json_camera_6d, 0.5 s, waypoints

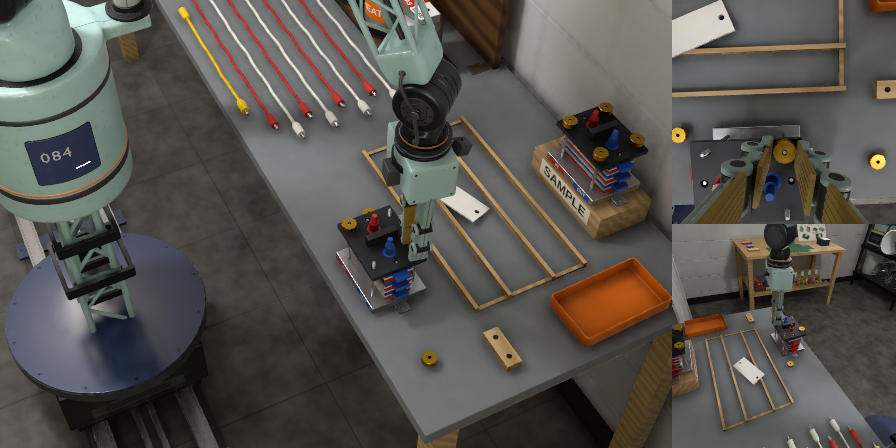R 138 29 1698, 1 66 75, 27 72 -63, 29. Base. Camera 1428, -1 -66 -75
{"arm": {"position": [0.138, 0.029, 1.698], "rotation": [0.962, -0.210, 0.174, 0.273, 0.723, -0.634], "gripper": 0.029}, "base": [0.000, 0.000, 0.000]}

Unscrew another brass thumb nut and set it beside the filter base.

{"arm": {"position": [0.160, 0.026, 1.700], "rotation": [0.962, -0.210, 0.173, 0.272, 0.724, -0.634], "gripper": 0.029}, "base": [0.000, 0.000, 0.000]}
